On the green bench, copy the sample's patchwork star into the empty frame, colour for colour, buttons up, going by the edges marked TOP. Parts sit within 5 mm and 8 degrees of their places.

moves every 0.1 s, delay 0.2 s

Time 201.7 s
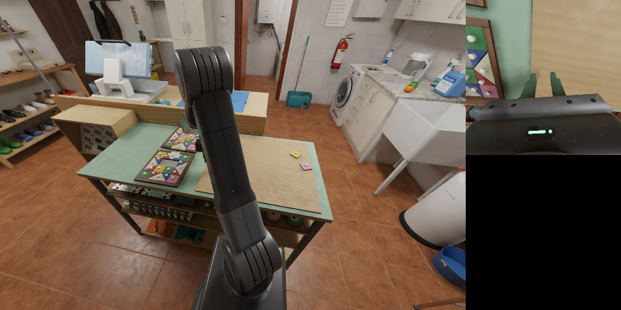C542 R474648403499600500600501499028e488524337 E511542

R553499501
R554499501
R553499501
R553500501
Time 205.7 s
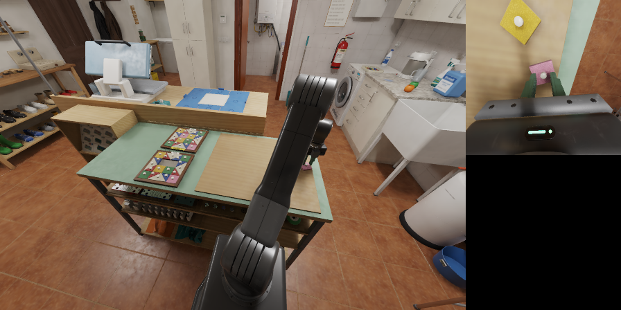C542 R598659407500600500600500497028e549543354 E511542

hold
hold
R499499500500500500472
hold
hold
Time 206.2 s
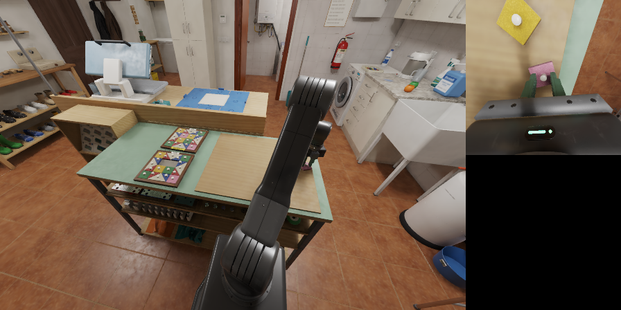C542 R598661407500600500600500497028e549543354 E511542

hold
hold
hold
hold
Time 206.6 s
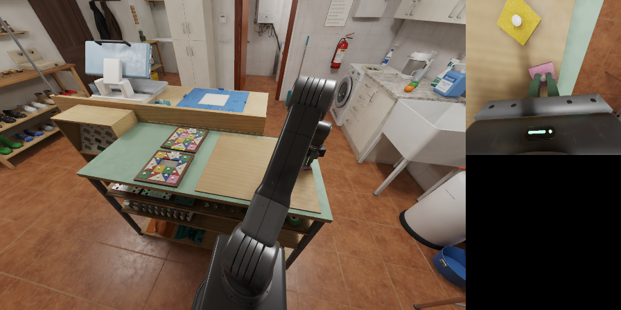C542 R598661407500600500600500497012e549544354 E511542

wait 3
R498487499
R493474499
R477470500
R461474501500501500500
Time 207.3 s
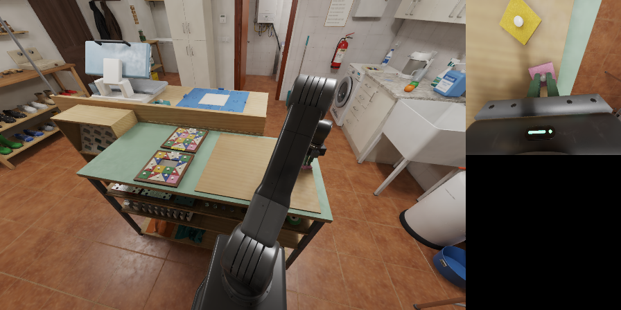C542 R598657407500600500600500497012e548543353 E511542

R450484501500502500500
R445494501500503500500
R444499502500503500500
R444499502500503500500
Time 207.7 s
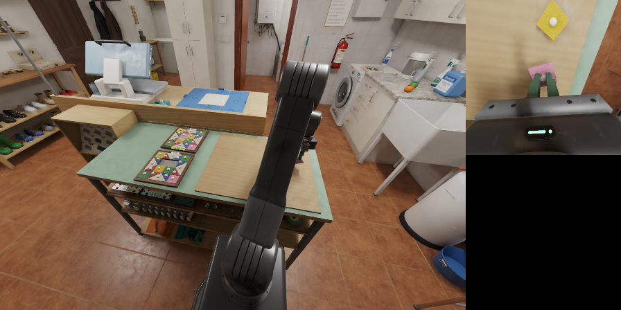C542 R581648408500600500600500495012e538534349 E511542

R444499502500503500500
R444499501500503501500
R445499502500503501500
R445500502500504501500
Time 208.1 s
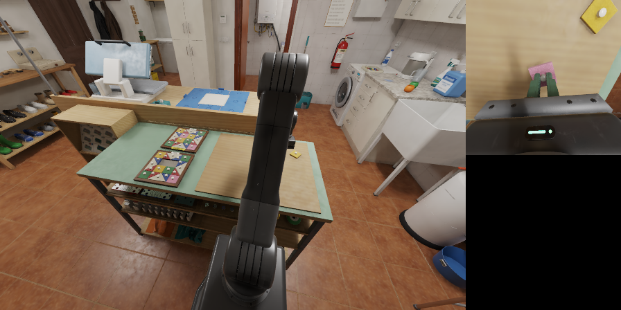C542 R556648409501600500600499490012e525529347 E511542

R444500501500504500500
R444499501500503500500
R445499501500503501500
R445499502500503501500
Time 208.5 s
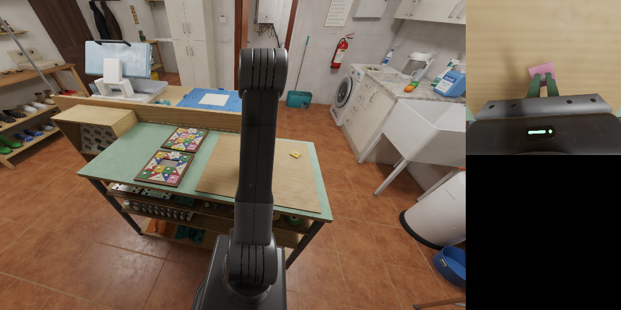C542 R531648410501600500599499485012e513527345 E511542

R445499502500503501500
R445499502500503500500
R445500501501503500500
R445500501501503501500
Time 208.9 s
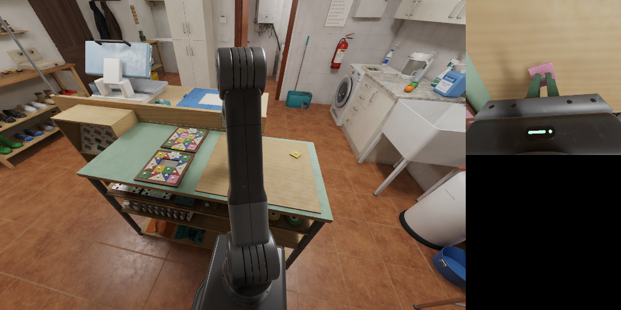C542 R507648411500600500598499480012e502526344 E511542

R445499502500503501500
R445499502500503501500
R445499502500504501500
R446499501500504501500
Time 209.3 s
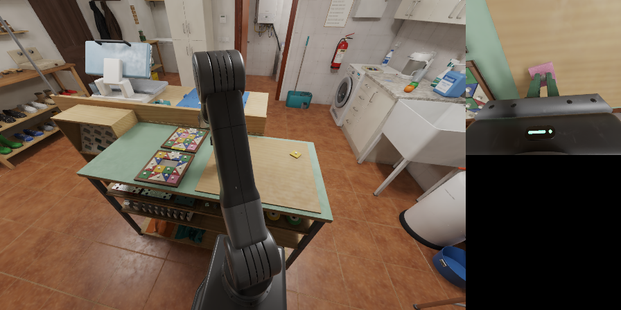C542 R479648413501600500597499475012e488528344 E511542

R445500501500503500500
R445499501500503500500
R446499501500503501500
R446499501500503501500
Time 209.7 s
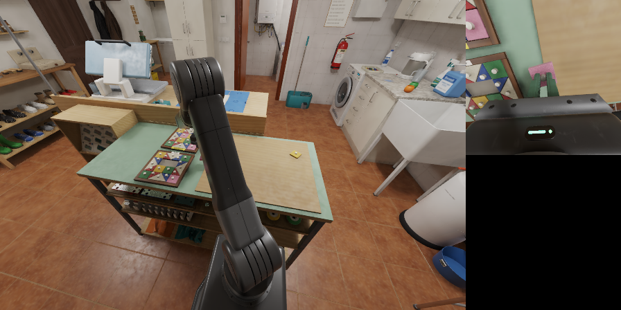C542 R455648414501600500595499469012e476532344 E511542

R446499501501503501500
R445499501501503501500
R446499501500503500500
R446500502500503500500
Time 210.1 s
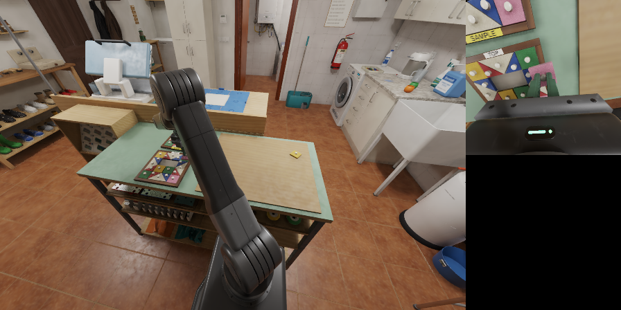C542 R431648415500600500594500465012e464539345 E511542

R446503502500502501500
R450506501500501501500
R464513500
R480517500
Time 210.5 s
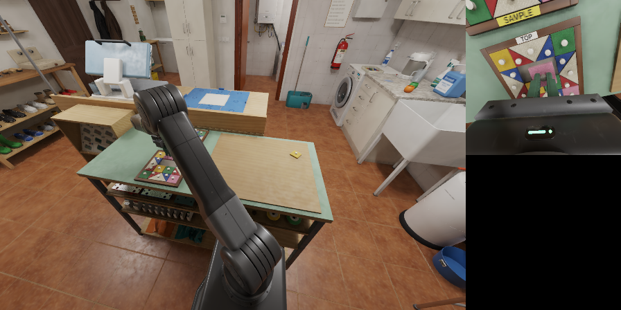C542 R410649416501600500592499462012e454546346 E511542

R493512500
hold
hold
hold
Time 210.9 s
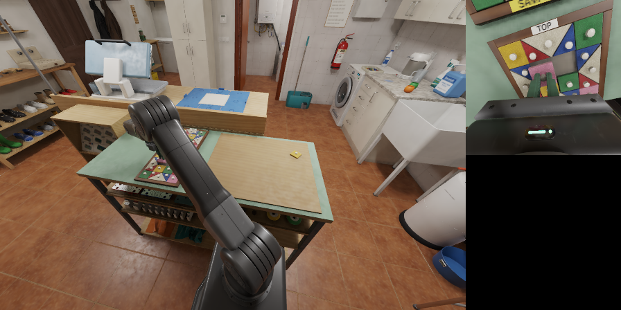C542 R402655416500600500592500462012e448554347 E511542

hold
hold
hold
R502499499
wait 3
R501503498500501500500
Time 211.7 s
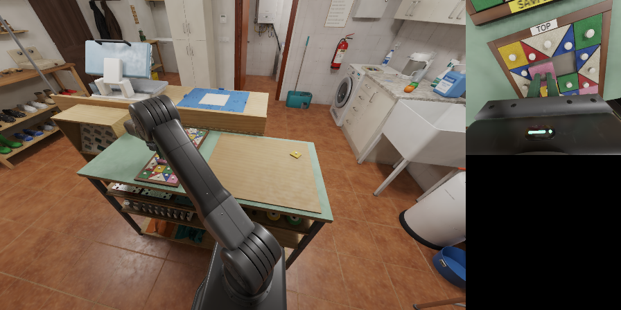C542 R402655416500600500592500462012e448554348 E511542

R501507498
R501510499
R501510499
R501508500
R500505500
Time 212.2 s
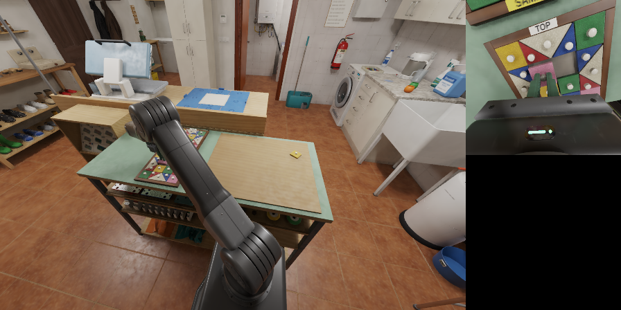C542 R402659416500600500592499461012e447556348 E511542

R500503500
R501502499
hold
hold
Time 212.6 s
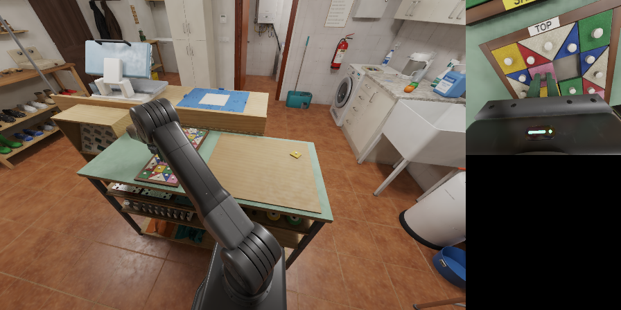C542 R402661417500600500592500461012e446557349 E511542

hold
R501499499500500500516
hold
hold
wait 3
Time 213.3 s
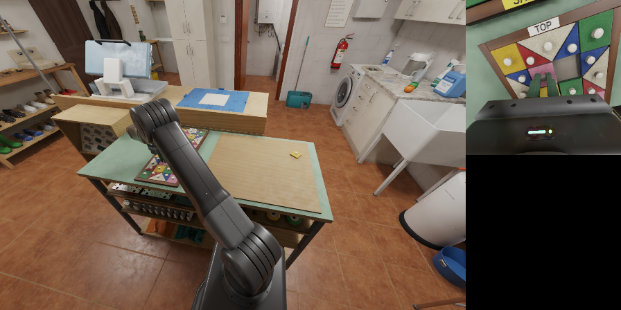C542 R402662417500600500592500461018e446557349 E511542

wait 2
R501487499
R505475499
R519469500
R535471501
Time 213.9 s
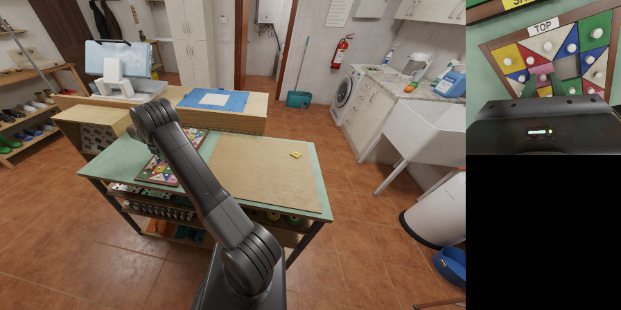C542 R403658416500600500592500461028e448554348 E511542

R546480503
R551492504
R553498504
R554499503
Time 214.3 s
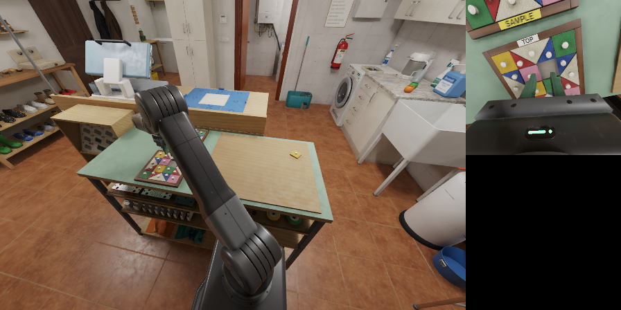C542 R415648418500600500592500461028e456546347 E511542

R555499503
R554499503
R554499503
R554499504
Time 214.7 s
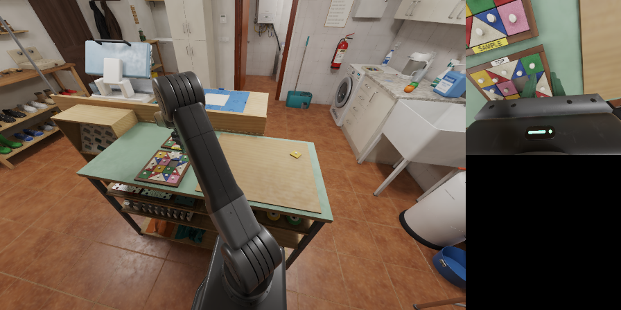C542 R439648419500600500592500461028e468539347 E511542

R554499504501499500500
R554499504
R554499503
R554499503
